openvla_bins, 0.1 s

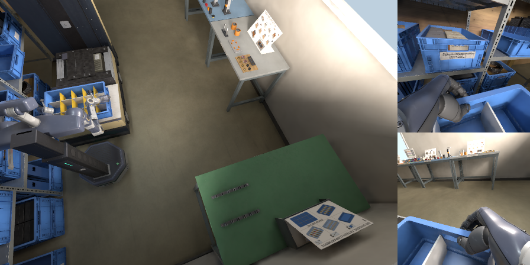R -1018 -398 1874, -27 -32 91, 95 -25 19, 9, tips 14 34 124, 20 58 125, 2 58 125, -12 53 122, -28 55 109. L -1574 -252 1761, -27 -32 91, 95 -25 19, 9, tips 15 -35 124, 20 -59 125, 4 -59 126, -12 -53 122, -28 -54 109. Base. Camera 2326, 8 -39 -92

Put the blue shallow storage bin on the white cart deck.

123 119 138 128 128 128 0 128 128 128 128 128 128 128 128 128 128 128 128 128 128 128 123 119 138 128 128 128 0 128 128 128 128 128 128 128 128 128 128 128 128 128 128 128 128 128 128
